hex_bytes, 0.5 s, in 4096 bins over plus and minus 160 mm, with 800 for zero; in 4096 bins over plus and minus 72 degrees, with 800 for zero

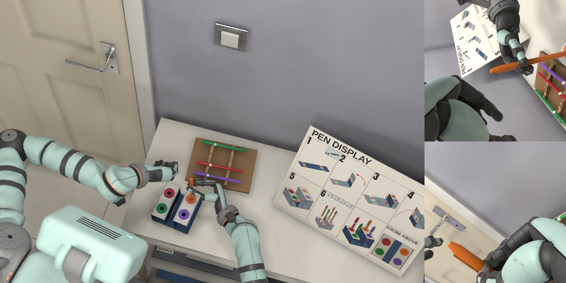R -7 1516 649, -97 -7 25, 24 14 96, 2, tips 13 29 105, 17 43 106, 3 45 105. L -74 1453 684, 14 64 76, -99 5 14, 12, tips 13 -23 104, 13 -57 106, 5 -36 62. Base. Camera 1678, 3 89 46, 100 -3 0

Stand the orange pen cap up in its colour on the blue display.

5A384A7D180380B7F1FFF800800800800800800800800800800800800800800800DBC800800800800800800800800800800800800
